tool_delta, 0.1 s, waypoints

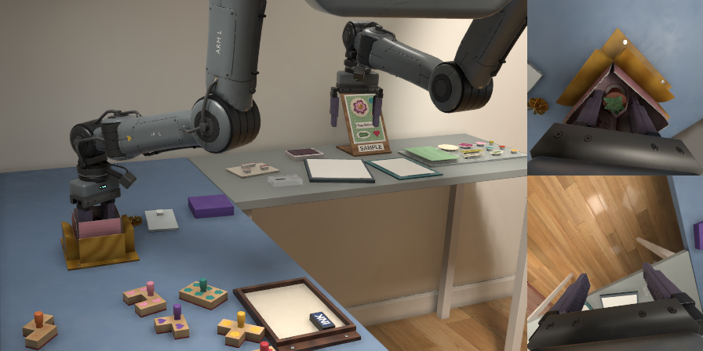R 233 324 1535, 0 100 0, -100 0 -7, 94. L -347 518 1257, 0 100 0, -60 0 -80, 46. Base. Camera 561, 1 29 96, 100 -2 0

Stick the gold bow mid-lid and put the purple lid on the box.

R500500500 L500500440 B499500500
